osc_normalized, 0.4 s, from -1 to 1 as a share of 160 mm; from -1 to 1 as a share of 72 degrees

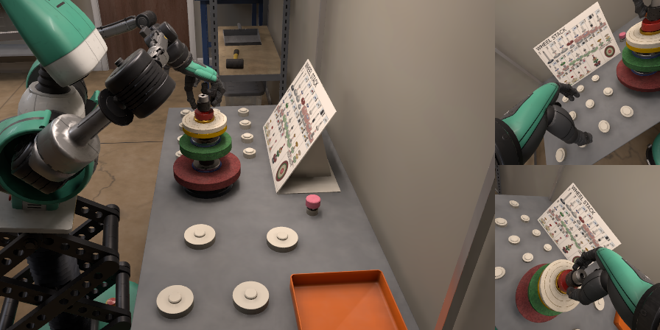R 442 62 1051, 0 0 -100, 98 22 0, 38, tips 15 20 125, 24 73 125, 7 73 125, -10 42 57, -22 41 51. L 407 354 998, -4 -16 -99, -97 26 0, 80, tips 15 1 124, 24 -94 125, 6 -95 125, -10 -40 66, -22 -39 59. Base. Camera 300 -1087 1574, 19 82 -53, 97 -22 0

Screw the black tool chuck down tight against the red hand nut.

[0.005, -0.005, 0.002, 0.000, 0.002, 0.644, 0.08, 0.000, 0.000, 0.000, 0.000, 0.000, 0.000, 0.000, 0.000, 0.000, 0.002, -0.015, 0.036, -0.001, -0.006, 0.020, 0.000, 0.000, 0.000, 0.000, 0.000, 0.000, -0.67, 0.000, 0.000, 0.000, 0.000, 0.000, 0.000, 0.000, 0.000, 0.000, 0.000, 0.000, 0.000, 0.000, 0.000, 0.000, 0.000, 0.000, 0.000]
